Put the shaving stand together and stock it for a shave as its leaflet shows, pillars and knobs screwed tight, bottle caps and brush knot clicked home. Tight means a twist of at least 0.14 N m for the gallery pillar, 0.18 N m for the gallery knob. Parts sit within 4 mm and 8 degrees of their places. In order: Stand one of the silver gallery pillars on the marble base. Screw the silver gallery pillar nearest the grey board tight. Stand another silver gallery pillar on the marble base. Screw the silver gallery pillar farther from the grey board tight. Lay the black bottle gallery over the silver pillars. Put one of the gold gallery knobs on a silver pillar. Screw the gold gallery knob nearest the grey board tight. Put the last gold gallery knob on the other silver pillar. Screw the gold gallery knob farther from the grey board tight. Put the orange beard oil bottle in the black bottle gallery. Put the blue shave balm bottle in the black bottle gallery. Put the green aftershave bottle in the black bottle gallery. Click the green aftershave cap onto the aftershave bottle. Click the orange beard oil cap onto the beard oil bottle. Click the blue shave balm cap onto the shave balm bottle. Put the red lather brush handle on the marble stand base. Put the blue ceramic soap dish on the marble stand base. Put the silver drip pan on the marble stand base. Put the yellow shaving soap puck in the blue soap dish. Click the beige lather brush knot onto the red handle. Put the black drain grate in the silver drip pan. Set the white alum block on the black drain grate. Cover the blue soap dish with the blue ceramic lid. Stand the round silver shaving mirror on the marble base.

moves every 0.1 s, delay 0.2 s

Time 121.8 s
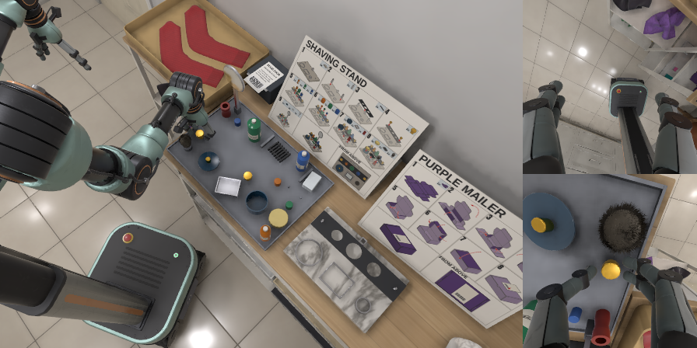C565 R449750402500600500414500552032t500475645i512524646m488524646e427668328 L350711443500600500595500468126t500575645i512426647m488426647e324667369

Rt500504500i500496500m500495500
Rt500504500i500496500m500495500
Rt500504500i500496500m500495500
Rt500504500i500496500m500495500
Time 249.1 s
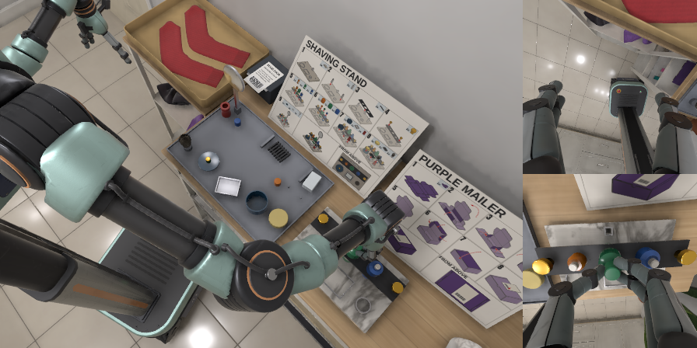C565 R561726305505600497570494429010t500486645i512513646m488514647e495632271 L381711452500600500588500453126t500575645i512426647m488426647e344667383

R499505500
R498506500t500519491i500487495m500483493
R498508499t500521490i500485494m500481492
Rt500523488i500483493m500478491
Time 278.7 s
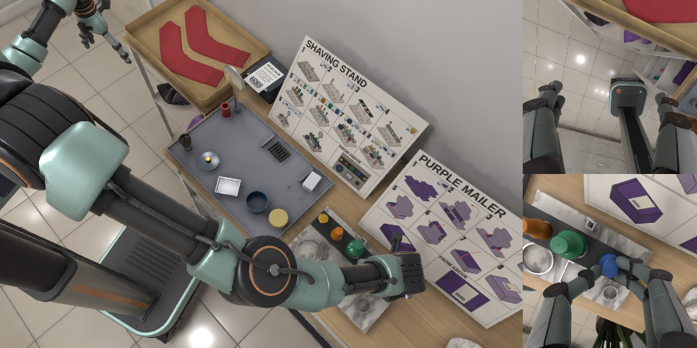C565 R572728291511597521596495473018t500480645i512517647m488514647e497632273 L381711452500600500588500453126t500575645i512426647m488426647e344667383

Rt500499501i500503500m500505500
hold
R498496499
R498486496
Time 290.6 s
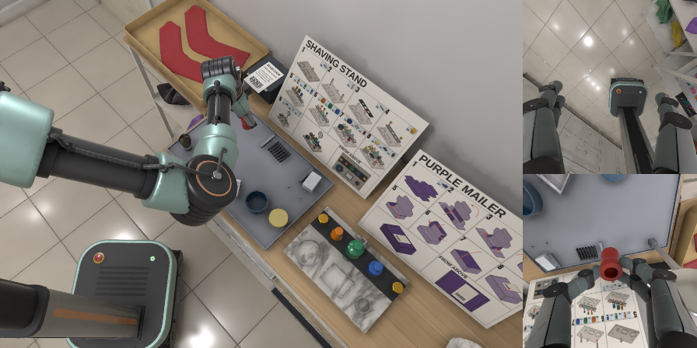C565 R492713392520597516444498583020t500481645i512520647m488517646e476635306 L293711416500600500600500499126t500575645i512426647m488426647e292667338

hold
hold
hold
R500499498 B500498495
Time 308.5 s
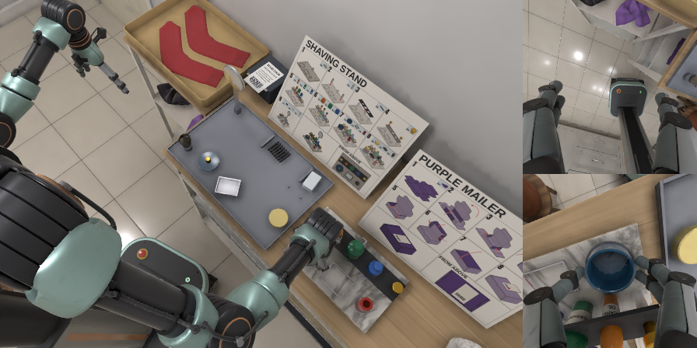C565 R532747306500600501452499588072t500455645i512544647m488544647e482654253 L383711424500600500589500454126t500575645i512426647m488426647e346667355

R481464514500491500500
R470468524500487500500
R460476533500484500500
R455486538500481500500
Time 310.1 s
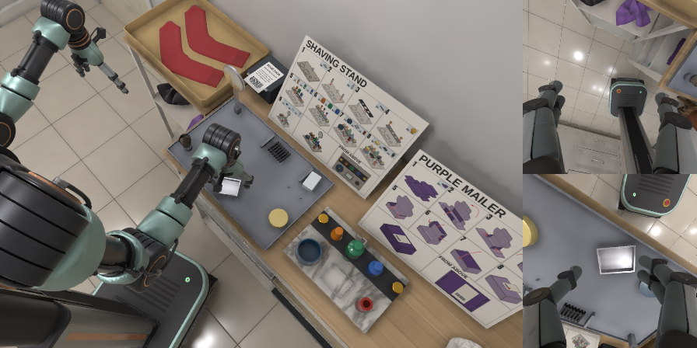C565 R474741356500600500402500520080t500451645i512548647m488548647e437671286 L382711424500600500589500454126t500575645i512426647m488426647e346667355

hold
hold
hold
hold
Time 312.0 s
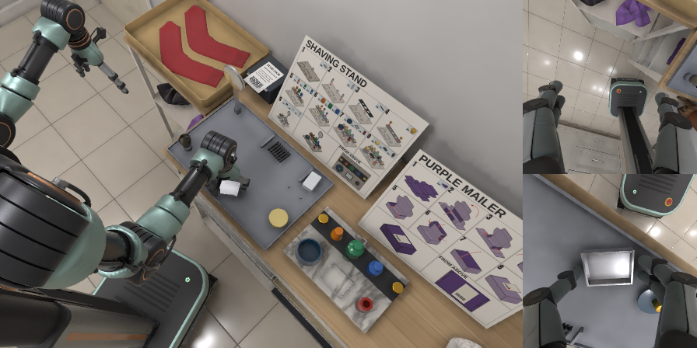C565 R473751356500600500402500520080t500451645i512548647m488548647e439671287 L383711424500600500589500454126t500575645i512426647m488426647e346667355

R499499499
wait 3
Rt500507501i500496500m500496500
Rt500507501
Rt500505500i500496500m500496500
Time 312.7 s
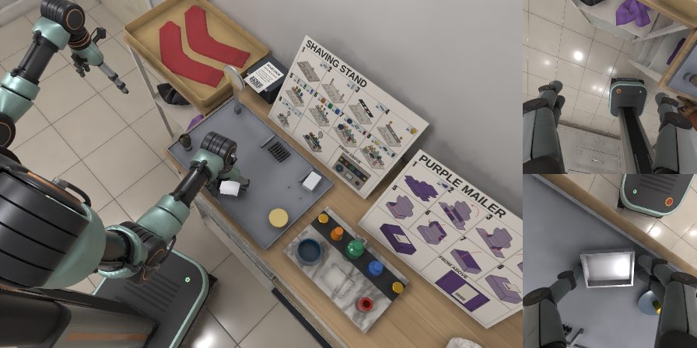C565 R473751356500600501402500520080t500451645i512548647m488548647e438671287 L383711424500600500589500454126t500575645i512426647m488426647e346667355

Rt500497500i500496500m500495500
Ri500495500
Rm500495500
Ri500495500m500495500
Ri500495500m500495500
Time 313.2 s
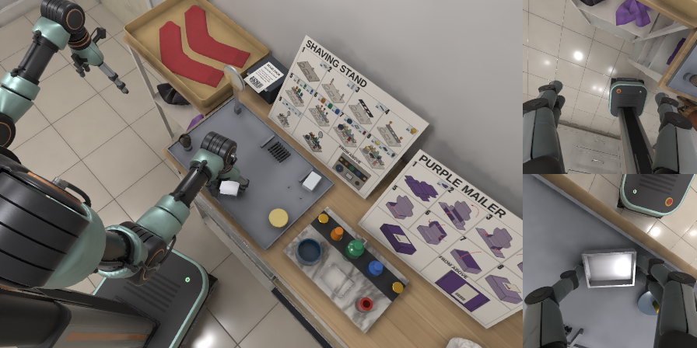C565 R473751356500600501402500520071t500453646i512542647m488542647e438671287 L383711424500600500589500454126t500575645i512426647m488426647e346667355

Ri500495500m500495500
Ri500495500m500495500
Rt500501500i500499500m500499500
Rt500513499i500493499m500493499
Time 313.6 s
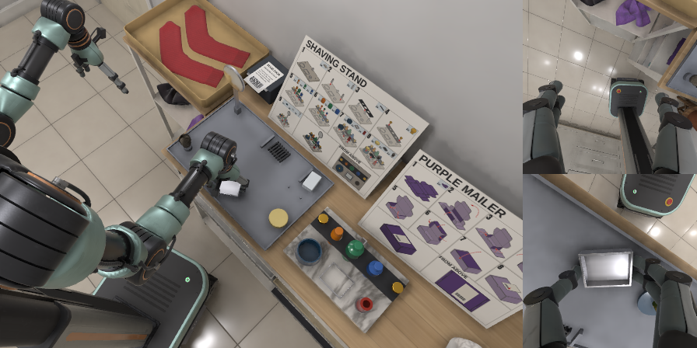C565 R473751356500600501402500520068t500452646i512537647m488537647e438671287 L383711424500600500589500454126t500575645i512426647m488426647e346667355

Rt500524497i500485497m500485497
Rt500531494i500479495m500479495
R501493498m500478495
R503483496500501500500t500530494i500476494m500476494
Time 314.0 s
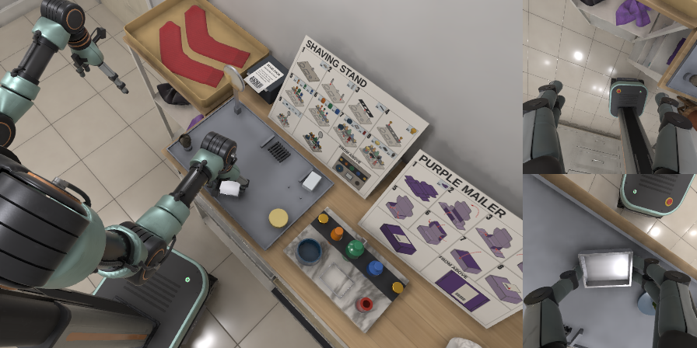C565 R473751356500600501402500520064t500455645i512536647m488536647e438671287 L383711424500600500589500454126t500575645i512426647m488426647e346667355

R512476488500502500500
R526475476500504500500
R538478465500507501500
R545483458500510501500
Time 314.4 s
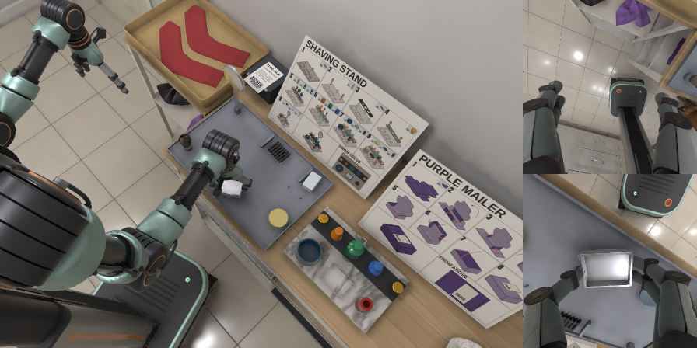C565 R479743351500600501403500523064t500455645i512536647m488536647e442671281 L382711424500600500589500454126t500575645i512426647m488426647e346667355

R548488455500511500500
R549491455500512500500
R548493456500513500500
R549495455500514500500
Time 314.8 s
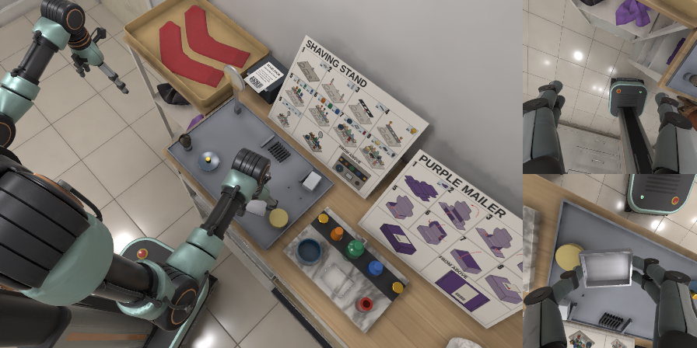C565 R499737333500600501407499538064t500455645i512536647m488536647e461667264 L383711424500600500589500454126t500575645i512426647m488426647e346667355

R547497456500513500500
R548497455500513500500
R549499454500513500500
R548500455500512500500
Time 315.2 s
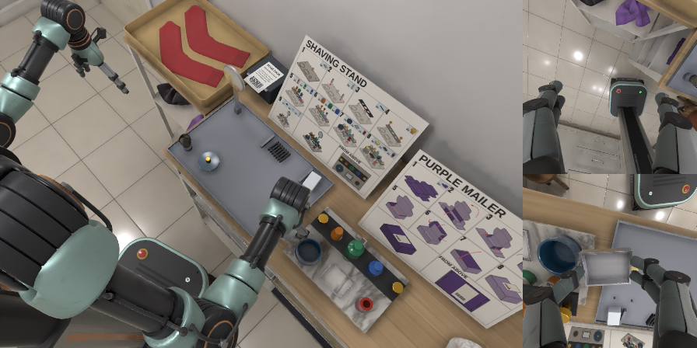C565 R520736314500600501417499555064t500455645i512536647m488536647e478655250 L383711424500600500589500454126t500575645i512426647m488426647e346667355

R547502456500511500500
R548503456500510499500
R542505461500508499500
R531508470499505499500
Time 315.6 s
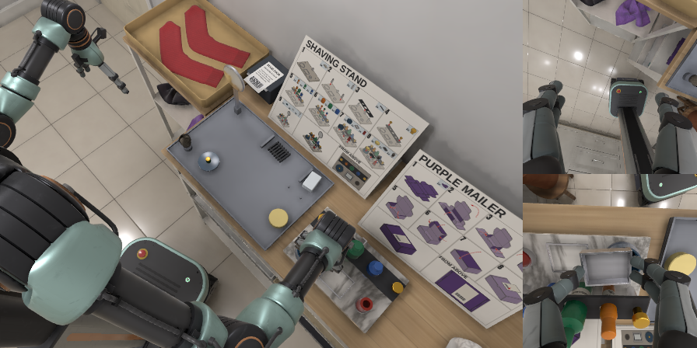C565 R541738295499600501427499569064t500455645i512536647m488536647e489645245 L383711424500600500589500454126t500575645i512426647m488426647e346667355

R519508480
R507503492500501500500
hold
R498498500500500499500
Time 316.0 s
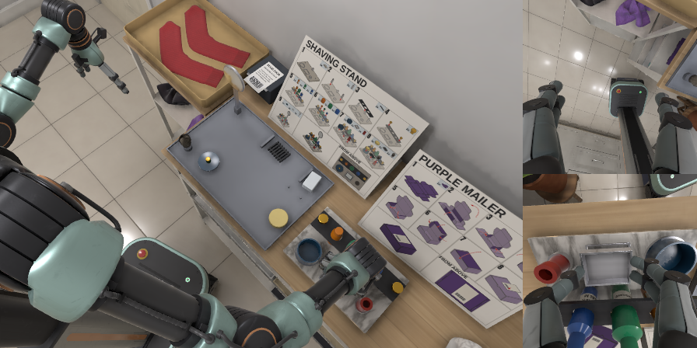C565 R551741287499600501431499572064t500455645i512536647m488536647e491644249 L383711424500600500589500454126t500575645i512426647m488426647e346667355

hold
hold
hold
hold
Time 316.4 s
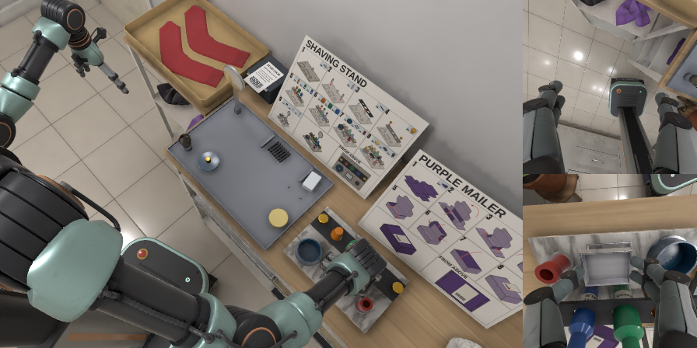C565 R551741287500600501431499572064t500455645i512536647m488536647e491644249 L383711424500600500589500454126t500575645i512426647m488426647e346667355

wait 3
R498498500
hold
R498498499
hold
hold
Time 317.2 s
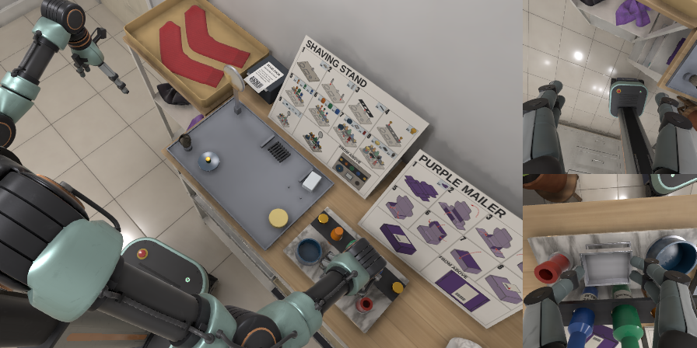C565 R550741287500600501431499572064t500455645i512536647m488536647e491644249 L383711424500600500589500454126t500575645i512426647m488426647e346667355

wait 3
R498504502
R498510504500500499500
R498511503
R499508501
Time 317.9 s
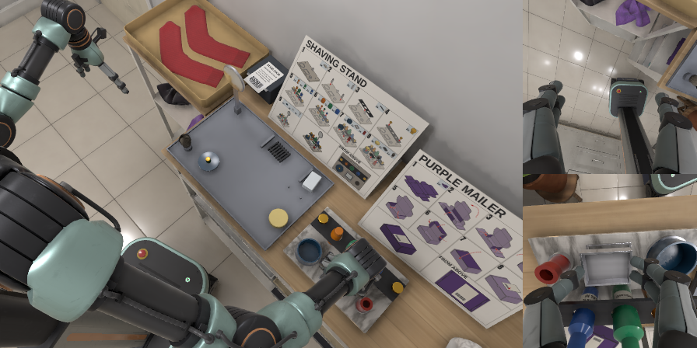C565 R550742287500600501431500572064t500455645i512536647m488536647e490646250 L383711424500600500589500454126t500575645i512426647m488426647e346667355

R498506500
R498504500
R499503499
R499504499
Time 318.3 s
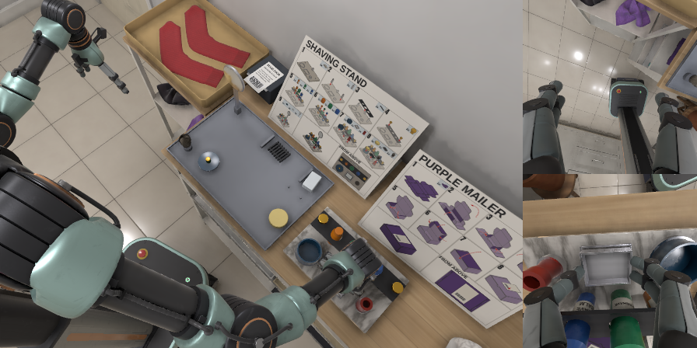C565 R550746288500600501431500572064t500455645i512536647m488536647e490648253 L383711424500600500589500454126t500575645i512426647m488426647e346667355

hold
hold
hold
Rt500523497i500483497m500482497
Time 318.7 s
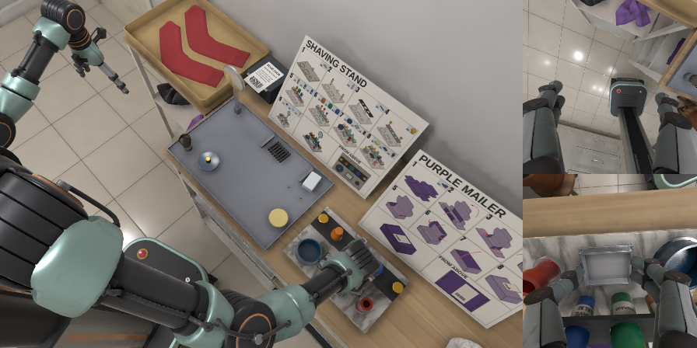C565 R550748288500600501431500572064t500455645i512536646m488536647e490648255 L383711424500600500589500454126t500575645i512426647m488426647e346667355

Rt500508499i500494499m500494499
Rt500499500i500501500m500501500
Rt500498500i500502500m500502500
Rt500497500i500503500m500503500
Rt500497500i500504500m500504500
Rt500497500i500508500m500508500
Rt500499500
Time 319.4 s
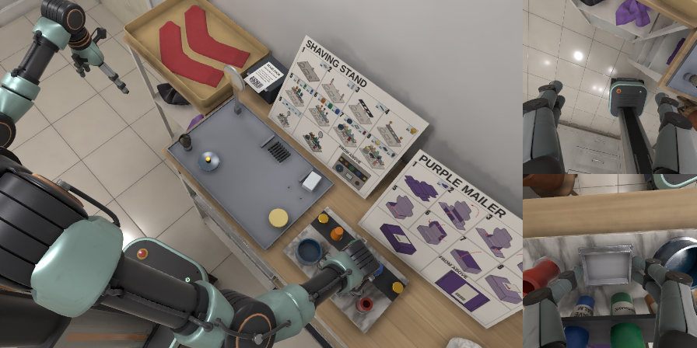C565 R550748288500600501431500572070t500451645i512539646m488539647e489648255 L383711424500600500589500454126t500575645i512426647m488426647e346667355

Rt500502500i500504500
Rt500504500
R499496500500499500500t500506500i500496500m500496500
R499483501500497500500t500506500i500495500m500495500
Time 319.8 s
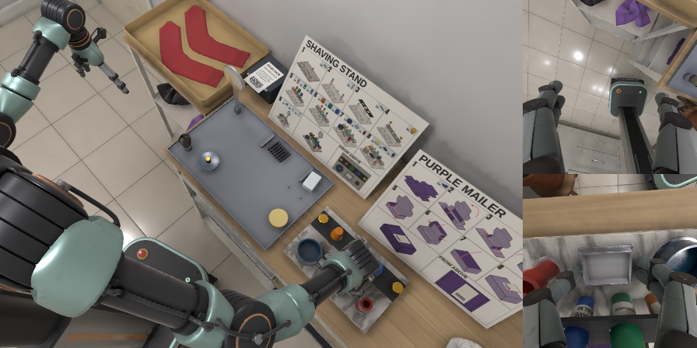C565 R550748288501600501431500572077t500451645i512545647m488545647e489648255 L383711424500600500589500454126t500575645i512426647m488426647e346667355

R497469502500494500500t500500501
R490458508500488500500t500503500i500498500m500499500
R483455517500483500500t500512499i500492499m500492499
R474463528500478500500t500520497i500487498m500487498
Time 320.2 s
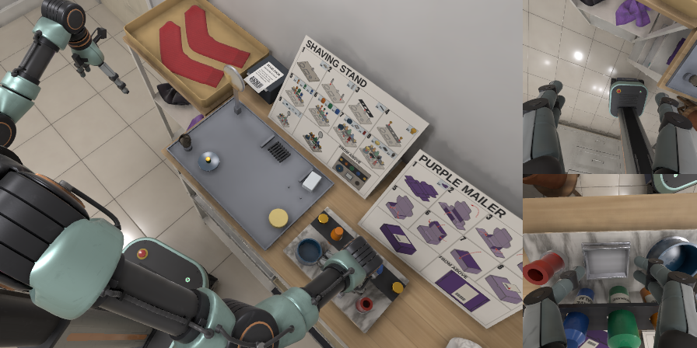C565 R550739289501600500426500567069t500455646i512541647m488541647e492642246 L383711424500600500589500454126t500575645i512426647m488426647e346667355

R467475536500474501500t500501500i500499500m500499500
R463489540500472501500i500505501m500505501
R462499543500471501500i500508501
R461508543500471500500
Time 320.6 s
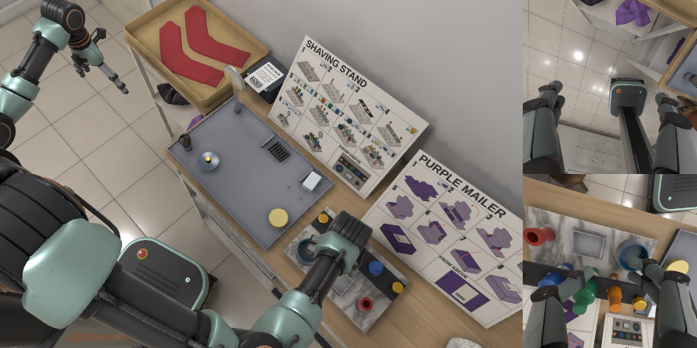C565 R538726301501600500408500539051t500466645i512534646m488535646e491641243 L383711424500600500589500454126t500575645i512426647m488426647e346667355

R462513542500472500500
R463519541500474500500
R465524539500477500500
R471525531500483500500
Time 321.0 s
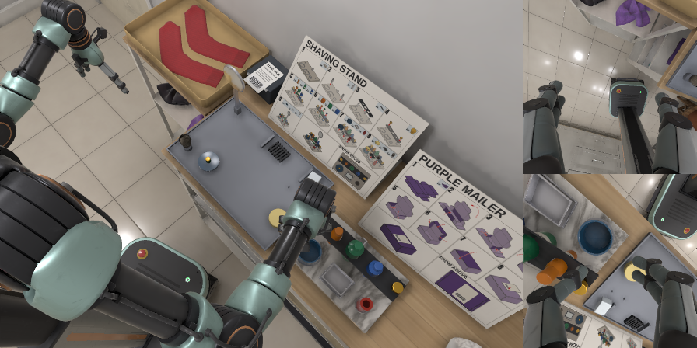C565 R523731319500600500400500498063t500459645i512540646m488540647e479657255 L383711424500600500589500454126t500575645i512426647m488426647e346667355

R480522521500490500500
R489513511500495499500
hold
hold
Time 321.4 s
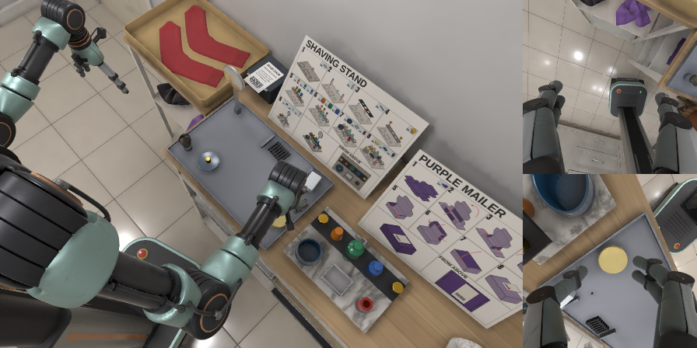C565 R512741331500600500403499476064t500459645i512540646m488540647e469664267 L383711424500600500589500454126t500575645i512426647m488426647e346667355

hold
hold
hold
hold
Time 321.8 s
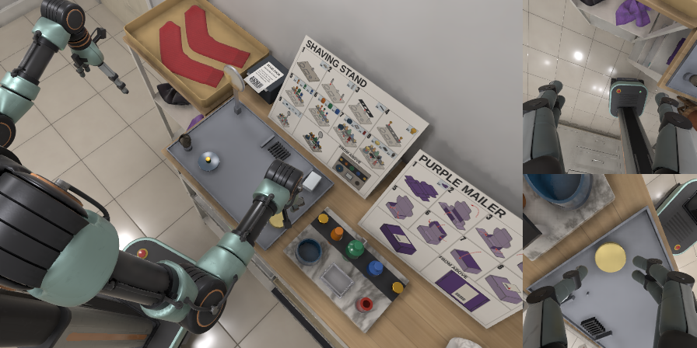C565 R512741332500600500403500476064t500459645i512540646m488540647e469665267 L383711424500600500589500454126t500575645i512426647m488426647e346667355

R500500499
hold
hold
hold
